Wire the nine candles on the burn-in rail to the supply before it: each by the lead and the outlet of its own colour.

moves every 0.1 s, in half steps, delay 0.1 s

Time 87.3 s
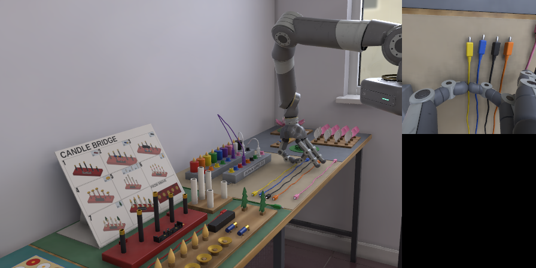C514 R597640679510599493579488439001t500485657i530614666m500509659r470613667e576497620

Rt500495500i500505496r500507494
Ri500505496
hold
R500498502i500505495
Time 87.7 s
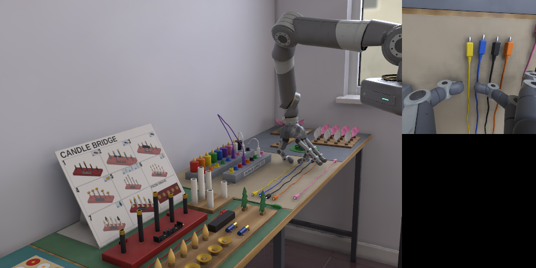C514 R597639679510599493579488439020t500478658i530620661m500520660r470624658e576497620

R503486505i500503497
R510476512502500502500m500499500
R520480526505500507500t500501500
R528490535507500509500
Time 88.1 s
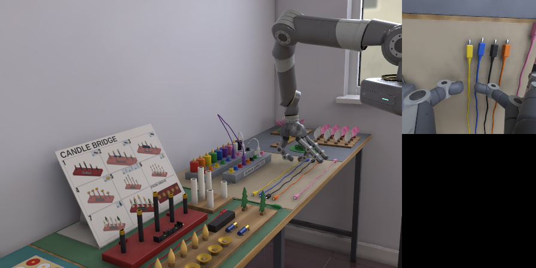C514 R598637681509599493579489439020t500477658i530624657m500521660r470624657e576495620

R527498533507500507500
R520498526505500505500
R510498514
hold
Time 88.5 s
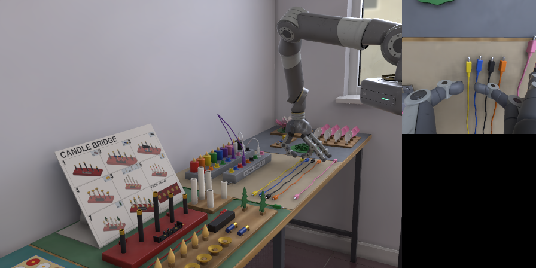C514 R604636688504600498579496439019t500478658i530624657m500520660r470624657e582493626

hold
hold
R508500489500504500500
R515500482498508500500
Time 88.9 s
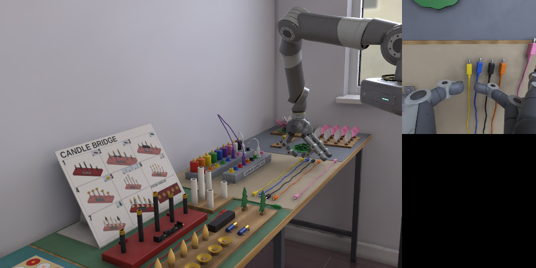C514 R604635688503600498579496439019t500478658i530624657m500520660r470624657e582493626

R516500480498508500500
R513500484498506500500
R508500491
R502500498500502500500
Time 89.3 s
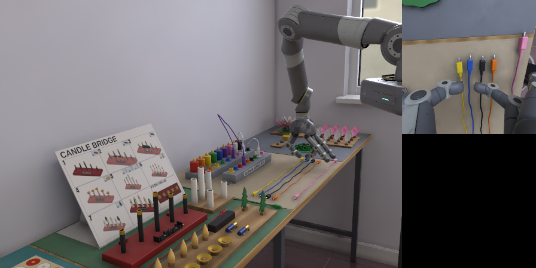C514 R607636684503600497576495435019t500478658i530624657m500520660r470624657e582492626

hold
hold
hold
R499514494500498498500t500504500m500495500
R497528491
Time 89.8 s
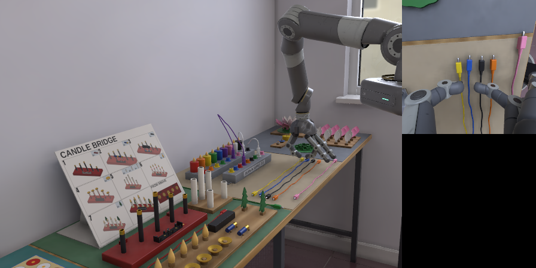C514 R607636684503600497575495434019t500478658i530624657m500520660r470624657e582492626

R497528493500498500500t500504500m500495500
R500518498t500504500m500495500
R502510500m500495500
Rt500503501m500495500
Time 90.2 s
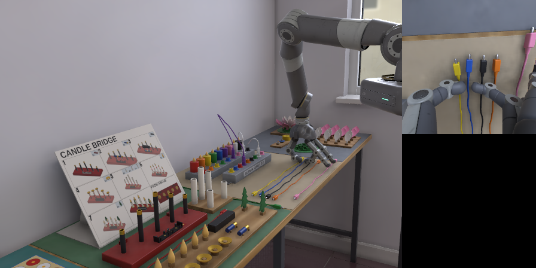C514 R607641683504600497576495435009t500482658i530624657m500514660r470624657e582495627

Rt500503501m500495500
R502502498t500504501m500495500
Rt500499500m500495500
R503502496498500498500m500494500
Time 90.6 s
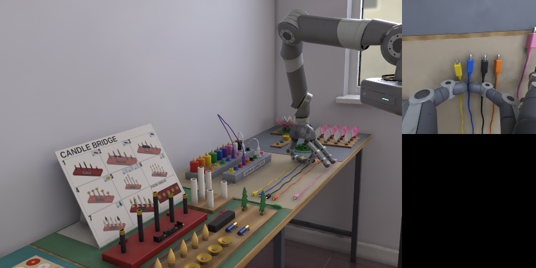C514 R607641683504600497576495435001t500484658i530624657m500509661r470624657e582495627

R497492495493500493500t500502499m500498498
R487480494490500488500t500505499i500496504m500496497r500496504
R470482487491500490500t500507497i500493506m500494495r500493506
R458490483i500493506r500493506
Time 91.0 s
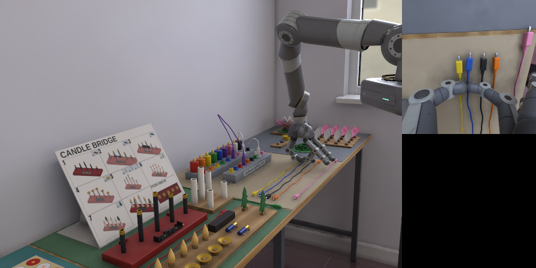C514 R606639683508599493576489436000t500485658i530624657m500505660r470624658e580497624

R464504484t500505498i500492506r500492506
R475514492502500500500i500492506r500492506
R487512496t500503499i500492506m500496498r500492506
Rt500501500i500492505m500499499r500492505
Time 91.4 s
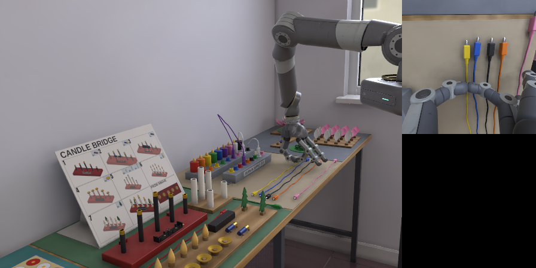C514 R598639679510599492575487436000t500487657i530615665m500505659r470615665e576498620

Ri500495503r500496503
Rt500500499i500498501m500499499r500499500
Rm500499499
Rt500498499i500504497m500503499r500504497
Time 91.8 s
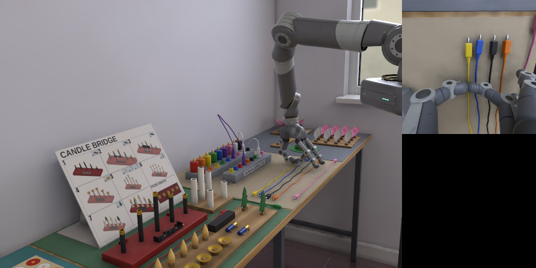C514 R598640679510599492576487436000t500486657i530608670m500506660r470608670e575498620

Rt500494500i500512492m500510500r500511492
Rt500491501i500515488m500514501r500515489
Ri500513490m500512501r500513490
Rr500507494
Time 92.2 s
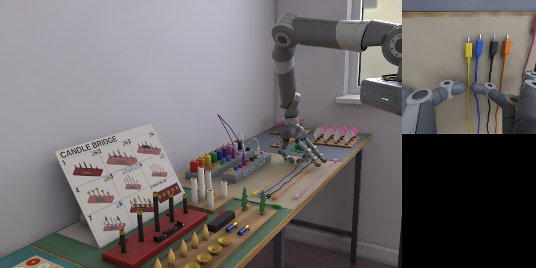C514 R598640679510599492576487436013t500480658i530620661m500516660r470620661e575498620

Rt500498500
Rm500500499
R500498500m500499500
R503486505500500502500
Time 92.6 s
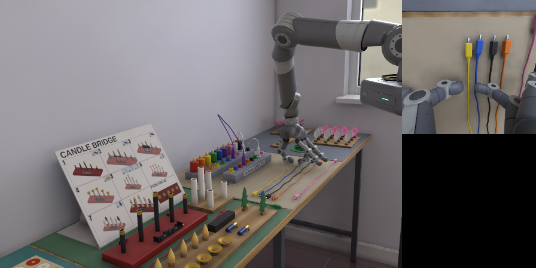C514 R598640679510599492576487436020t500477658i530624657m500521660r470624657e575498620

R510476512502500502500
R522480524505500505500
R531490534507500509500
R529496533507500509500
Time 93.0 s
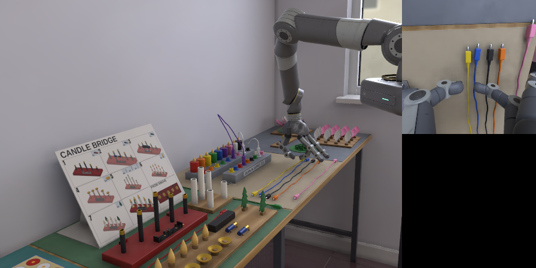C514 R601636683507600495576491436020t500477658i530624657m500520660r470624657e577495622

R522500524505500505500e526490525
R510500512504500503500e514494513
Re504498503
hold
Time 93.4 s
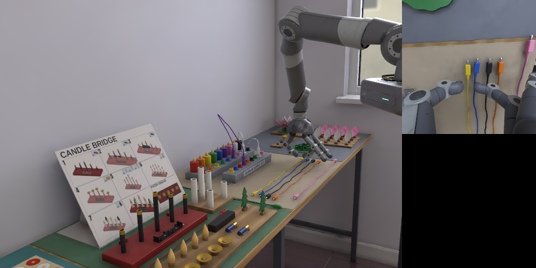C514 R605636688503600498576497435020t500477658i530624657m500520660r470624657e583493627

hold
R505498493498502498500
R511498486498504498500
R511500484498506500500
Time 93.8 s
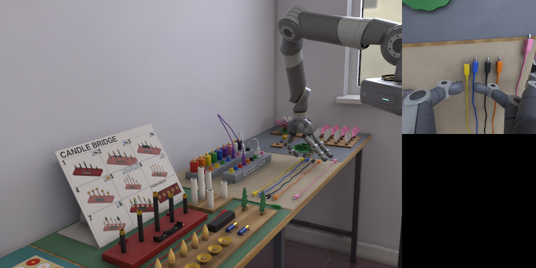C514 R605635687504600497575495435020t500477658i530624657m500520660r470624657e583492626

R508500487498506500500
R505500493
hold
hold
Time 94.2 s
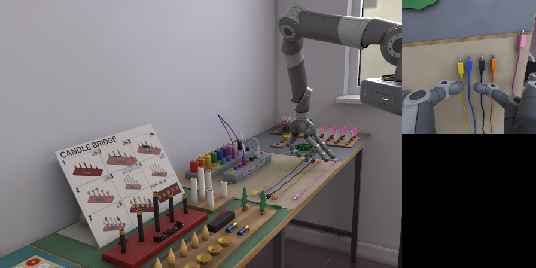C514 R607635685504600496573495432020t500477658i530624657m500520660r470624657e583492626

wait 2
R499516494500498498500t500505500m500495500
R498530489500496498500
R497528493m500495500
R500518498t500504500m500495500
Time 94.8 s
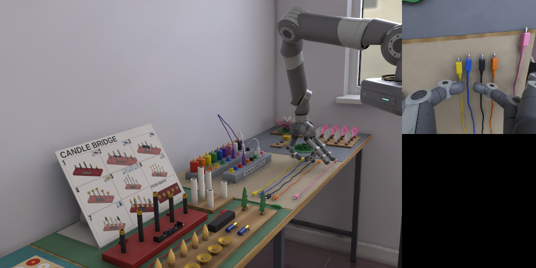C514 R607639683505600496574494433014t500480658i530624657m500517660r470624657e582494626

R502510498t500503500m500495500
Rt500503500m500495500
R502504498t500498501m500495500
Rm500495500
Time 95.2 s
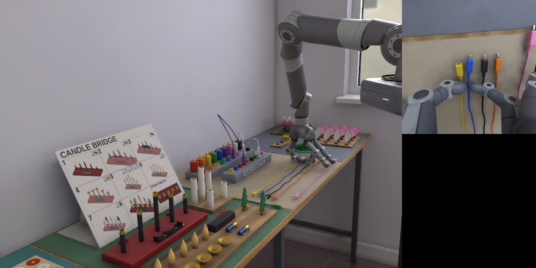C514 R606641683504600497575495434005t500483657i530624657m500511660r470624657e582496626

Rt500497501m500495500
R502502498m500495500
R500492502495500495500t500501500m500499499
R500482510490500490500t500504499i500498501m500496497r500497503
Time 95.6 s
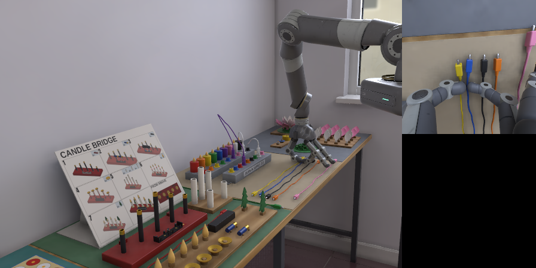C514 R607641683504600497575495434001t500482657i530624657m500506660r470624657e582496627

R502482525491500490500t500506498i500494505m500494496r500493506
R504490535495500493500t500506498i500492506m500493496
R503504531498500498500i500492506r500492506
R502512523502500502500i500492506r500492506
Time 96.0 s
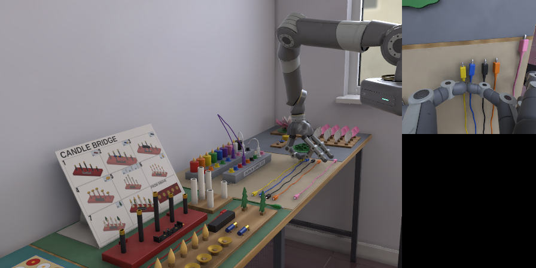C514 R607638688511599491574486434000t500484657i530620661m500503658r470619662e581499627

R500510510t500503500i500492505m500498499r500492506
Rt500500501i500492505m500501500r500492505
Ri500492505
Rt500501500i500497502m500497498r500498501
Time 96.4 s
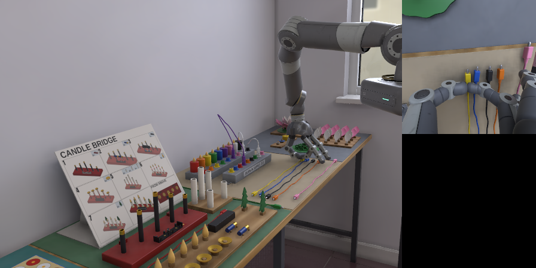C514 R607639691510599492574487434000t500486656i530610668m500505659r470610668e583501629

R500500500t500503499i500495503m500494497r500495503
Ri500493504r500492504
Ri500492504r500492505
Ri500492504r500493504
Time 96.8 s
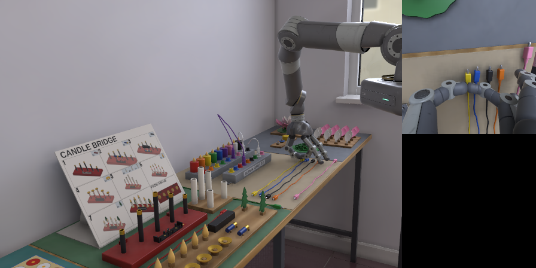C514 R607639691510599492574487434000t500486656i530604672m500505658r470604672e583501629

Rr500495503
Rt500501500i500503499m500498499r500501499
Rt500496501i500516491m500507501r500514491
Rt500492502i500521487m500515502r500519488
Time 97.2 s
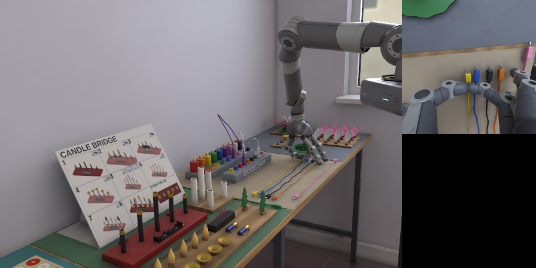C514 R607639691510599492574487434000t500486656i530597675m500505658r470598675e583501629

Rt500491502i500520487m500515501r500520487
Rt500491502i500514489m500512501r500516488
Ri500509493m500505500
Rt500495502m500501500
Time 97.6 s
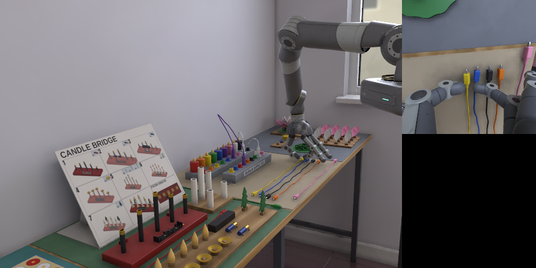C514 R607639691510599492574487434017t500479657i530621660m500519660r470620661e583501629

Ri500505496
R506492503t500499501i500503497
R509480508
R519480519502500502500t500502500
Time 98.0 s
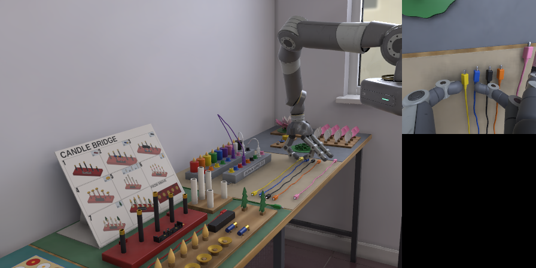C514 R607638691510599492574487434023t500474658i530624657m500520660r470624657e583501629

R531490532t500503499
R531496534
R522498526502500500500
R512498514t500501500
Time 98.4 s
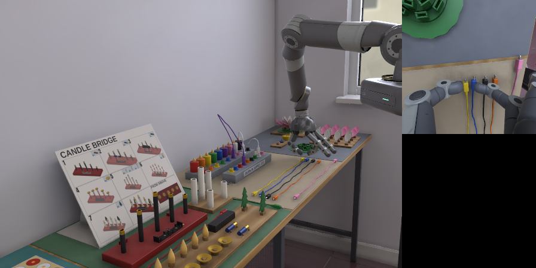C514 R613636697509599492574488434021t500476658i530625657m500520660r470624657e587500632

hold
hold
hold
R500478500500496502500
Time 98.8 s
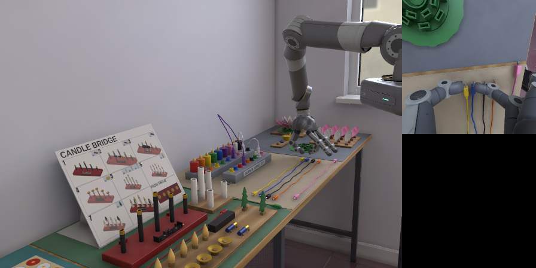C514 R614635699509599493574489434020t500477658i530625657m500520660r470624657e588500633

R499456494502492502500
R487452469503486505500
R475466443503480505500
R470502438503482505500
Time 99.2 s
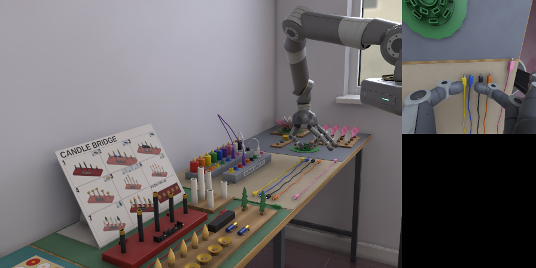C514 R612627695506600496580492440020t500477658i530625657m500520660r470624657e587492630

R475538447501488504500
R487548467
R496538487
R498518498500500500500
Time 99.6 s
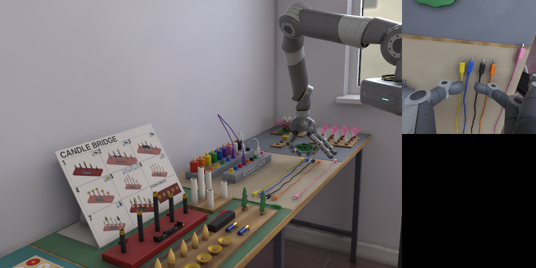C514 R608634685504600497584495446020t500477658i530625656m500520660r470625657e583490626

hold
R500500500
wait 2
R493514495500518500500t500505500m500495500
R488528490500532500500
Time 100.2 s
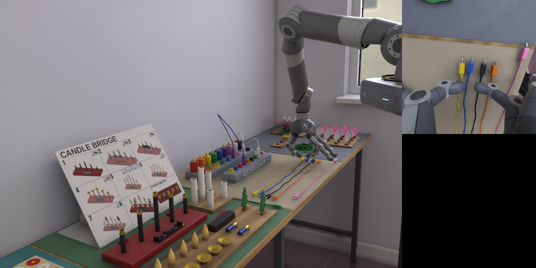C514 R608636685504600497583495445020t500477658i530625656m500520660r470625657e583492627

R491528492500524500500m500495500
R496520497t500504500m500495500
Rt500503500m500495500
R502504498t500503500m500495500
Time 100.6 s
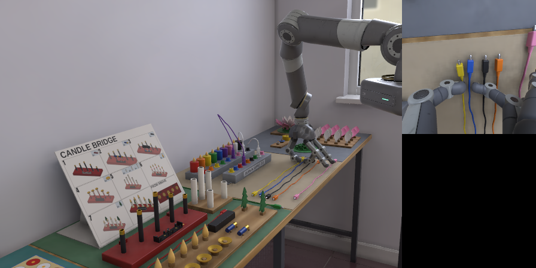C514 R606641684504600497574495433008t500483657i530625656m500514660r470625657e582496627

Rt500498500m500495500
Rm500495500
Rm500495500
R502500498498500498500t500498501m500495500
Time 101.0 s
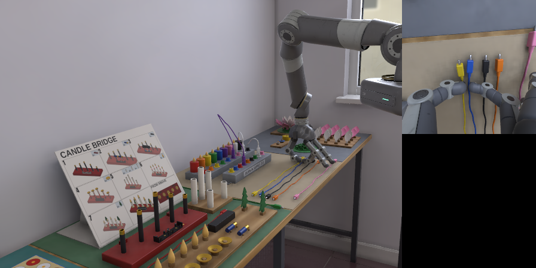C514 R606641684504600497574495433003t500482657i530625656m500508660r470625657e582496627

R502492502495500495500m500495500
R500482510491498490500t500502501i500499501m500498499r500499501
R502482525491498490500t500505499i500494505m500496497r500495505
R504490535495500493500t500507498i500493506m500494496r500493506
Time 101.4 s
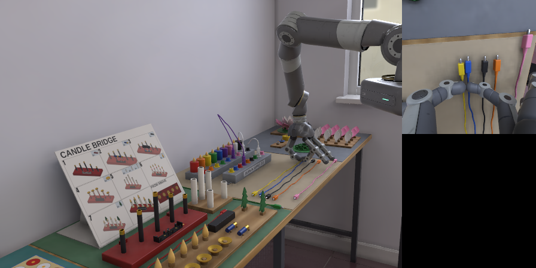C514 R606639685508599493574489434000t500482658i530625657m500504660r470624657e581497626

R503502531i500493506r500493506
R503512521502500502500t500505498i500492506r500492506
R500510510t500503499i500492506m500498498r500492506
Rt500501500i500492506m500500499r500492506
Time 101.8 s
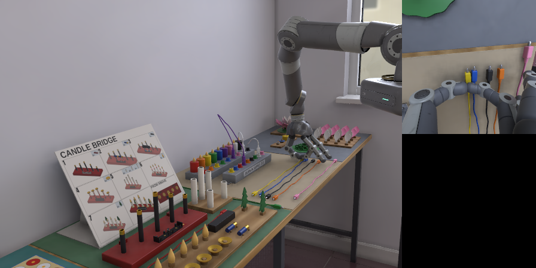C514 R607639691509599492574487434000t500486656i530616664m500504659r470616664e583501628

Rt500503499i500492505m500496497r500492505
R500504498i500492505m500494497r500493504
R500500500i500493504r500494504
Rt500503500i500492504r500493504
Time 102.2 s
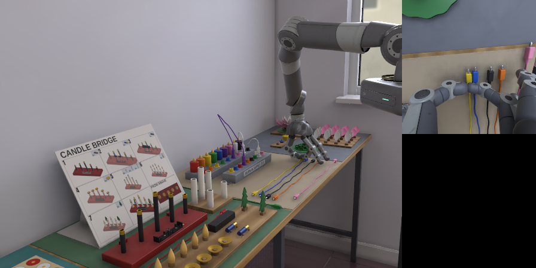C514 R607639691509599492574488434000t500486656i530606671m500505658r470606671e583501629

Ri500493504r500493504
Ri500493503r500496502
R500500500i500494503r500497501
Rr500497501
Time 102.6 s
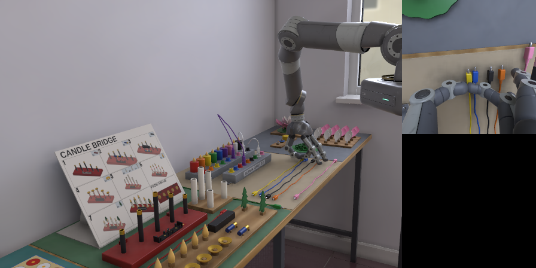C514 R607639692509599492574488434000t500486656i530598675m500505659r470600674e583501629

Rt500503499
Rt500502499m500495497r500496501
Rr500497501
Rt500500499i500503498m500498498r500502499
Rt500496500i500516491m500506500r500514493
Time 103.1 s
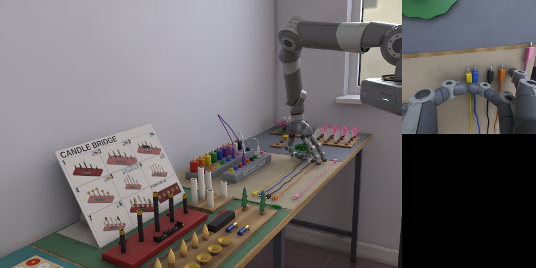C514 R607639692509599492574488434000t500486657i530595676m500505659r470595676e583501629

Rt500491501i500517491m500515501r500522487
Rt500491502i500522486m500516502r500519488
Ri500517487r500516489
Ri500513490r500511491
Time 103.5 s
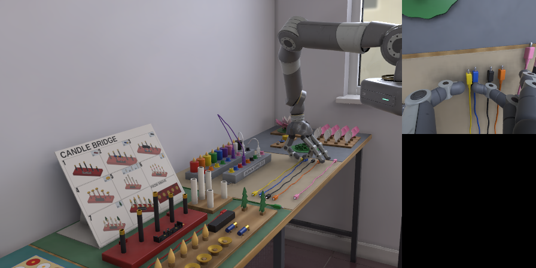C514 R607639692509599492574488434016t500479657i530615665m500518660r470615664e583501629

Rt500499500
Rm500501500
R504492503r500505496
R507482505t500501500m500499500r500505496
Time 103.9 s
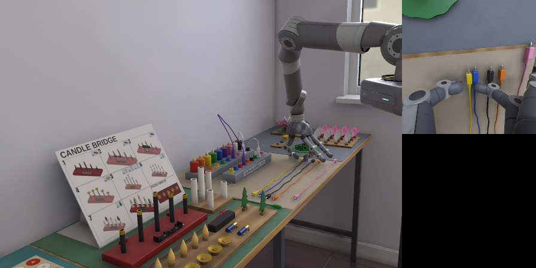C514 R607639692509599492574488434021t500477658i530625657m500521660r470620661e583501629

R518482515
R530490529502500502500r500503497
R531496534
R524498528
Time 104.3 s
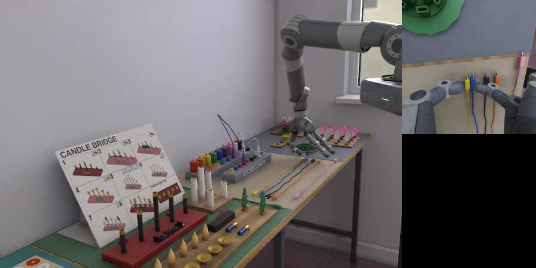C514 R612636696508599493574489434020t500477658i530625657m500520660r470624657e586500631

R513498516
R505498507502500500500
hold
hold
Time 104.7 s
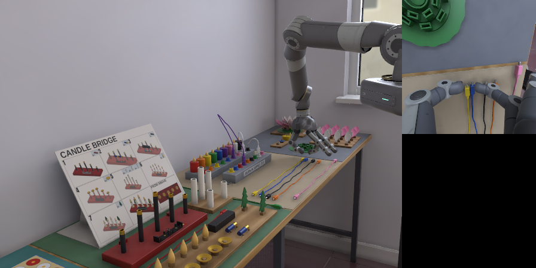C514 R614635700508599493574489434020t500478658i530625657m500520660r470625657e589501634

R499500496
R489500480502498502500
R480500462502496502500
R474500449504496503500
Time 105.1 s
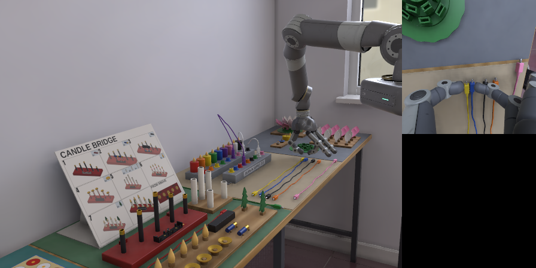C514 R613636697507600494575491435020t500478658i530625657m500520660r470625657e588499633

R471500444503496505500
R476500451504496503500
R482500462502496502500
R490500478
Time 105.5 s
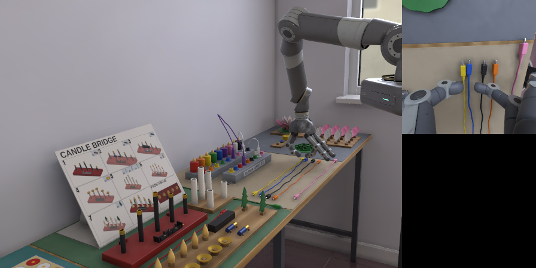C514 R607636686505600497577494437020t500478658i530625657m500520660r470625657e582493626

hold
hold
hold
hold
R498514500t500504500m500495500
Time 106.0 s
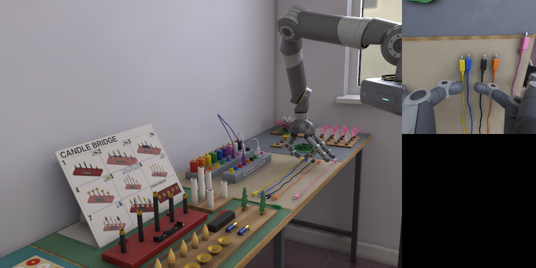C514 R606636684504600497578495437020t500478658i530625657m500520660r470625657e582492625

R498528500
R498528500500498500500t500504500m500495500
R500518498t500504500m500495500
R500508498m500495500
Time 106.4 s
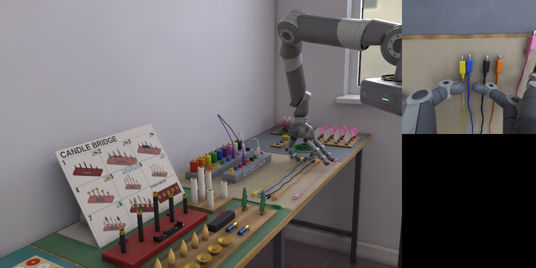C514 R606640684504600496578494438012t500481658i530625657m500516660r470625657e582496626

Rt500503500m500495500
Rt500503500m500495500
Rt500504501m500495500
Rt500499501m500495500
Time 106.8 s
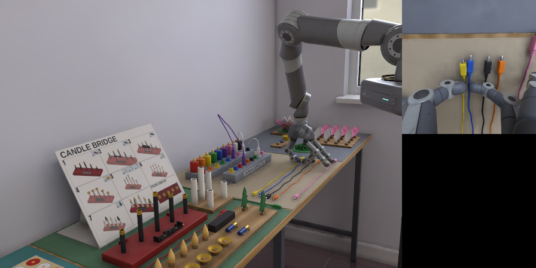C514 R606641684504600497578495438004t500483657i530625657m500510660r470625657e582496626

R502502498t500498500m500495500
R502494500495500495500t500501500m500499500
R503484507491500490500t500503499i500499501m500497498r500498502
R503482521493500491500t500506498i500495504m500495496r500493506
